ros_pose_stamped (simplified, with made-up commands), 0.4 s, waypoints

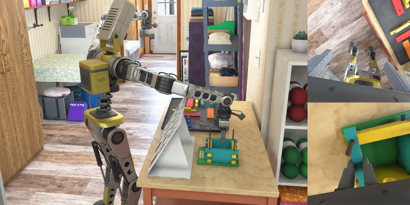R 287 -663 70, 0 0 -100, -70 -71 0, 17. L 381 134 403, 0 0 -100, 0 -100 0, 110. Base. Camera -810 -1699 797, 52 78 -34, 82 -56 -3
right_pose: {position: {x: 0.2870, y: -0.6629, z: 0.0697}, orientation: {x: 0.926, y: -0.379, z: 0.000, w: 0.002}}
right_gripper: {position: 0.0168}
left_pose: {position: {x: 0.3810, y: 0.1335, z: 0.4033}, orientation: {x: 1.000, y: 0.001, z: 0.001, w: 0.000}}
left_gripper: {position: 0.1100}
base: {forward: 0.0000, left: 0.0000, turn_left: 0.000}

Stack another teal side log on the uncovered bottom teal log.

right_pose: {position: {x: 0.2870, y: -0.6629, z: 0.0696}, orientation: {x: 0.926, y: -0.379, z: 0.000, w: 0.002}}
right_gripper: {position: 0.0318}
left_pose: {position: {x: 0.3812, y: 0.1334, z: 0.4031}, orientation: {x: 1.000, y: 0.001, z: 0.001, w: 0.000}}
